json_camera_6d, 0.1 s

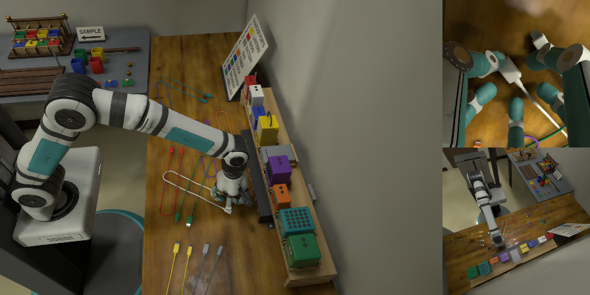R 32 169 1000, -2 64 77, -89 -37 28, 45, tips 0 -31 147, 29 -10 146, 18 24 146, -18 24 146, -29 -9 146. Base. Camera 906, 1 -63 -78
{"arm": {"position": [0.032, 0.169, 1.000], "rotation": [-0.460, 0.676, -0.576, -0.888, -0.367, 0.278], "gripper": 0.045, "thumb": [0.000, -0.031, 0.147], "index": [0.029, -0.010, 0.146], "middle": [0.018, 0.024, 0.146], "ring": [-0.018, 0.024, 0.146], "little": [-0.029, -0.009, 0.146]}, "base": [0.000, 0.000, 0.000]}

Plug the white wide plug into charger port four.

{"arm": {"position": [0.032, 0.172, 1.004], "rotation": [-0.460, 0.673, -0.579, -0.888, -0.366, 0.279], "gripper": 0.046, "thumb": [0.000, -0.031, 0.147], "index": [0.029, -0.010, 0.146], "middle": [0.019, 0.025, 0.146], "ring": [-0.018, 0.025, 0.146], "little": [-0.029, -0.010, 0.146]}, "base": [0.000, 0.000, 0.000]}
